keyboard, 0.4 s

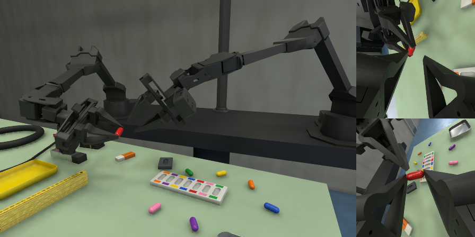R -150 164 482, 95 31 -2, -14 37 -92, 30. L -106 148 490, -79 59 -18, 55 80 23, 27. Camera 301, 0 26 96, 100 2 0

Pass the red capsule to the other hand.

R> x2 L> a2 f1 s1
